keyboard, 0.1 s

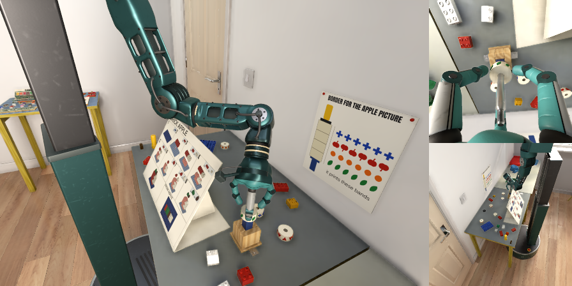R 107 427 436, 0 100 0, 23 0 97, 52, tips 0 -34 152, 30 17 152, -29 17 152. Base. Camera 1304, 1 47 88, 100 -2 0

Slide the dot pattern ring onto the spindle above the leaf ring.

> r21 z12
